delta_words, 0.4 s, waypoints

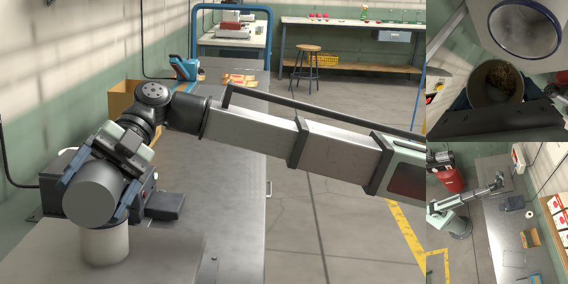R -174 317 577, -32 45 -83, 79 61 3, 82. Camera 528, 1 36 93, 100 -3 0

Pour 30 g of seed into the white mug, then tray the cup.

R down 3 away 8 tipnear 6 close 10
